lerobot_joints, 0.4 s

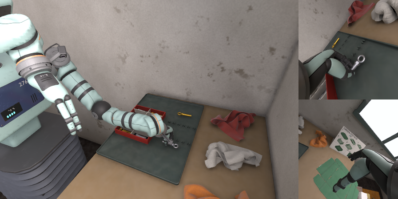R joints 140 57 -97 115 -119 109 -107, 436 -99 1183, 0 0 -100, 89 -45 0, 81, tips 13 -10 103, 18 89 104, 3 90 105. L joints 51 0 2 62 9 -124 125, 598 227 816, 0 0 -100, -24 -97 0, 7, tips 13 -28 104, 19 -48 105, 5 -47 105. Torso joints 243. Camera 734 -326 1439, -30 77 -56, 94 34 -4
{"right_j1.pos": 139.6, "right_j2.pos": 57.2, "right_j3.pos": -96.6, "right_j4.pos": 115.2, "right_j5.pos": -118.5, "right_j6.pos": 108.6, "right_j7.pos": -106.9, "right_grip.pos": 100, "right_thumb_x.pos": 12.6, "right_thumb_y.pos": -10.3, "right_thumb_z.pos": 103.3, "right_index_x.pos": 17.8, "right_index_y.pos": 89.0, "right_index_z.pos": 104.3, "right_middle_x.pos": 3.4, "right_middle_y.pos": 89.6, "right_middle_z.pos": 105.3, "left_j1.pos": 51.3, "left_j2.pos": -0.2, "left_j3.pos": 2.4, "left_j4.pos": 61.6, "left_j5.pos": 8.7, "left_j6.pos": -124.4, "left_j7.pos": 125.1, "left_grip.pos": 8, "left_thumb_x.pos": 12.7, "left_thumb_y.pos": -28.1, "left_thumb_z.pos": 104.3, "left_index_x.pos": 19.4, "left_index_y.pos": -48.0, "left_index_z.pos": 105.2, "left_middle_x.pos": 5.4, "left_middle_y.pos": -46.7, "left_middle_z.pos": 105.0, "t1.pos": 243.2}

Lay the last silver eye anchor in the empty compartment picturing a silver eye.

{"right_j1.pos": 139.7, "right_j2.pos": 57.2, "right_j3.pos": -96.5, "right_j4.pos": 115.3, "right_j5.pos": -118.5, "right_j6.pos": 108.6, "right_j7.pos": -106.9, "right_grip.pos": 100, "right_thumb_x.pos": 12.6, "right_thumb_y.pos": -10.3, "right_thumb_z.pos": 103.3, "right_index_x.pos": 17.8, "right_index_y.pos": 89.0, "right_index_z.pos": 104.3, "right_middle_x.pos": 3.4, "right_middle_y.pos": 89.6, "right_middle_z.pos": 105.3, "left_j1.pos": 49.7, "left_j2.pos": -0.7, "left_j3.pos": 4.1, "left_j4.pos": 73.1, "left_j5.pos": 11.2, "left_j6.pos": -131.5, "left_j7.pos": 115.7, "left_grip.pos": 0, "left_thumb_x.pos": 14.6, "left_thumb_y.pos": -46.4, "left_thumb_z.pos": 97.5, "left_index_x.pos": 17.9, "left_index_y.pos": -39.2, "left_index_z.pos": 101.9, "left_middle_x.pos": 4.6, "left_middle_y.pos": -38.0, "left_middle_z.pos": 100.6, "t1.pos": 243.2}
